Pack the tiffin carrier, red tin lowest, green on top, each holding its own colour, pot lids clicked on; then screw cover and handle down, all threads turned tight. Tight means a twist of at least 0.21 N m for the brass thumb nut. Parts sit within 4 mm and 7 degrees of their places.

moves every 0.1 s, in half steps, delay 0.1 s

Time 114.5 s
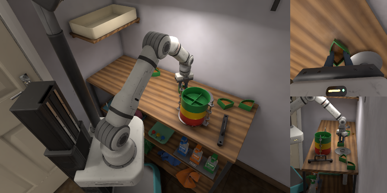C544 R550696467500600500598500521029e504580409

R500434489501502498500
R502412479500504500500
R506394466500508500500
R509388454500510500500
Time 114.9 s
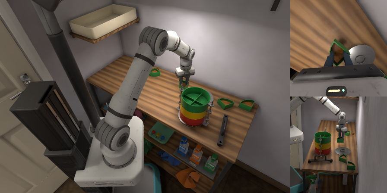C544 R551679463500600500598500518029e500571402

R509386443500512500500
R508392436499512502500
R509402428499512502500
R511412420500510500500
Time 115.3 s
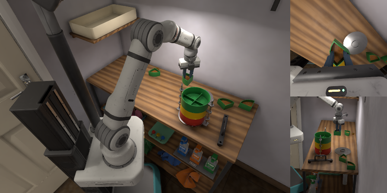C544 R553660452500600500599500511029e496562393

R506432411500508500500
R502452405498508499500
R494474399498508499500
R485488393500506500500
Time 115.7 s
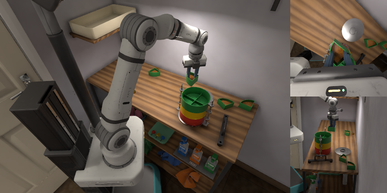C544 R554647431500600500600500504029e488551376

R472502399500504500500
R464510412
R464514437
R471512457
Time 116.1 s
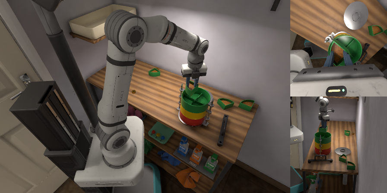C544 R547648413501600501600499502029e479546365

R482510477
R490508489
hold
R500502500
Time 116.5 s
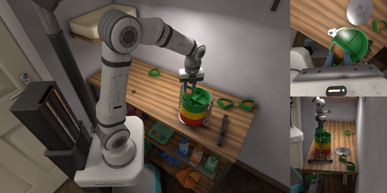C544 R545650410500600500600500502029e477545363

hold
hold
hold
R500510500
R502520501
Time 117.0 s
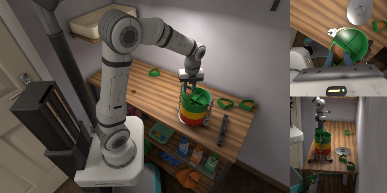C544 R545650410500600500600500502029e478545364

R502530501
R502536501
R500540500
R500538500
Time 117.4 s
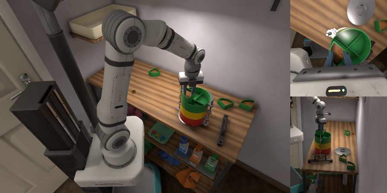C544 R545657410500600500600500502029e481547366

R500536500
R500530500
R500522500
R500514500
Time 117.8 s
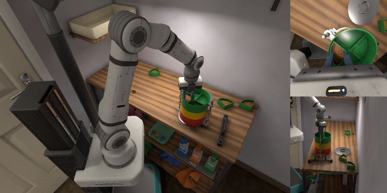C544 R545664410500600500600500502029e484548368

hold
hold
R498502499500500500490
R498502499500500500490
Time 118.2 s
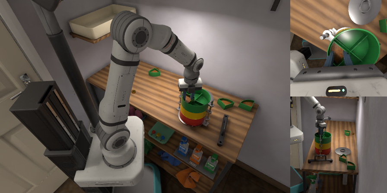C544 R545665410500600500600500502029e485548368

R500502500500500500490
hold
R500496500
R498482499
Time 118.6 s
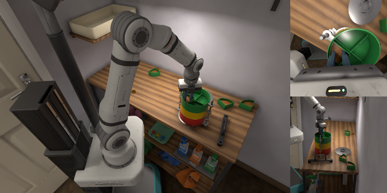C544 R545665410500600500600500502019e485548368

R500466500
R502454501
R504454500500500500505
R520464504500498500500
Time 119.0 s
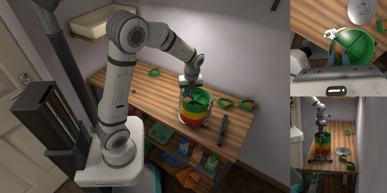C544 R545658410500600500600500502019e482547367

R541476511499496502500
R572486520499492502500
R595490526500488500500
R609498530500486500500
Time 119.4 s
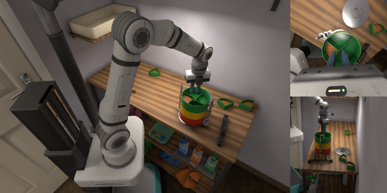C544 R558653414500600500600500507024e489550370

R617506531500484500500
R619520532501484498500
R617534531501484498500
R610554528501484498500
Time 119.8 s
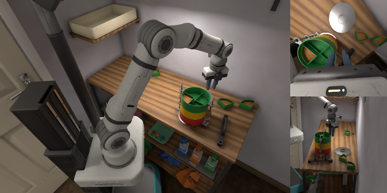C544 R582657420499600500598501518024e507562378

R604568526501484498500
R597580522501484498500
R591586522501484498500
R577588518501486498500
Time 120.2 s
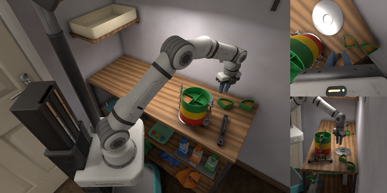C544 R600670424499600500596501528024e521576383

R562582514501490498500
R540566509501494498500
R524548506501496498500
R509530504
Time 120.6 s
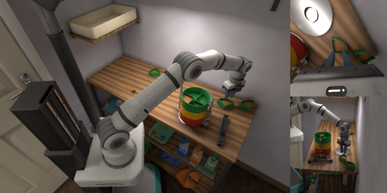C544 R612686427499600500594501535024e534595388

R502518501
hold
hold
hold
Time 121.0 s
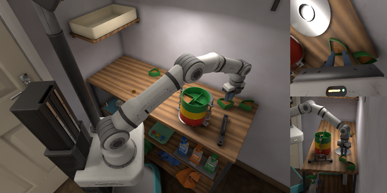C544 R612689427500600500594500535024e534596388

hold
R501512498
R500524496
R500534496
R499532497
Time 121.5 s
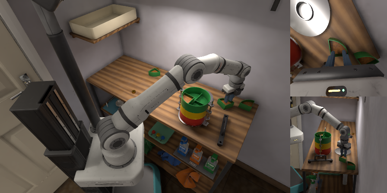C544 R612693427500600500594500535024e535598388

R500526500
R500516500500502500513
hold
R498502499
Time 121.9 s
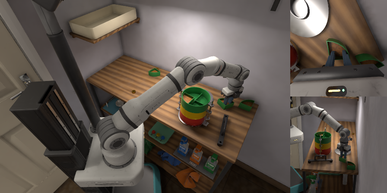C544 R612697427500600500594500534030e536600389

hold
R500498500
R500482500
R496462500500498500500
R483432499500494500500
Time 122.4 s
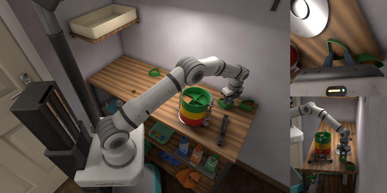C544 R612695427500600500594500534034e535598388

R468410499500492500500
R450392500500488500500
R435388498500484500500
R426390499500480500500
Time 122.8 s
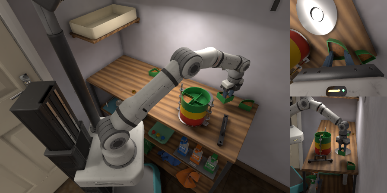C544 R606679427500600500592500539034e529587387

R420394498500478500500
R415402496500478500500
R408412491499478502500
R403434488499478502500
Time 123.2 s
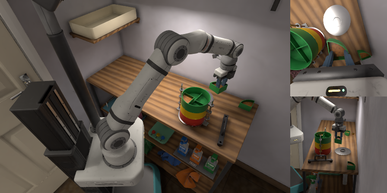C544 R588655426501600500584499554034e509564380

R400456485500478500500
R399480480500478500500
R403494478499480502500
R423506482499484502500
